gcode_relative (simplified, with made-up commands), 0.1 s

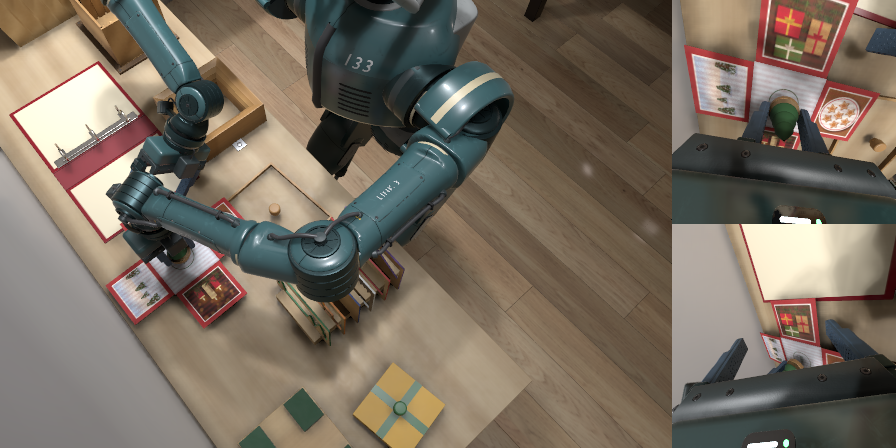R 467 -86 81, 67 3 -74, -74 -4 -67, 110. L 495 18 52, 0 0 -100, -100 -7 0, 40. Base. Camera 494 489 993, -25 -33 -91, -79 62 -1

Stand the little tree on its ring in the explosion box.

T2 G91 G1 X-0.3 Y0.0 Z-5.6 A0.0 B0.0 C0.0 S35.9
